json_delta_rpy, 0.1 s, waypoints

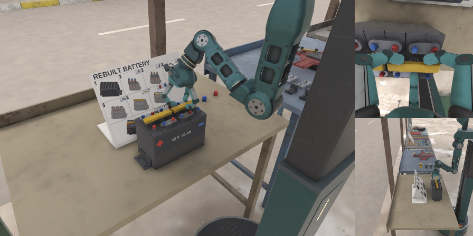R 342 109 176, -1 0 -100, -44 -90 1, 42, tips 0 -29 137, 25 15 136, -25 15 136. Base. Camera -273 591 664, 66 -49 -57, -59 -80 1

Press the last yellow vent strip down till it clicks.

{"arm": {"position": {"x": -1.0, "y": 0.2, "z": -7.1}, "rotation": {"roll": 0.0, "pitch": -0.2, "yaw": 0.0}, "thumb": {"thumb_x": 0.0, "thumb_y": 0.1, "thumb_z": 0.0}, "index": {"index_x": 0.1, "index_y": 0.6, "index_z": 0.1}, "middle": {"middle_x": -0.2, "middle_y": 0.5, "middle_z": 0.1}}, "base": {"forward": 0.1, "left": 0.0, "turn_left": 0.0}}
